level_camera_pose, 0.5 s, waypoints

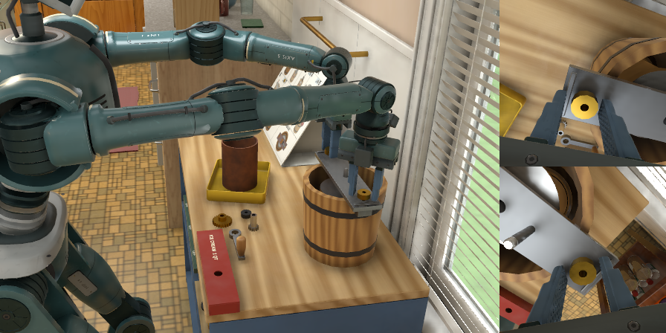R 239 577 998, 0 100 0, 89 0 -45, 37. L 196 578 1204, 0 100 0, 26 0 -97, 37. Base. Camera 786, 0 46 89, 100 -1 0
R560644500500600500589500455037 L549644551500600500526500403037 B500500500

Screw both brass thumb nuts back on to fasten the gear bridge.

R560644500500600500577500563037 L549644551500600500599499485037
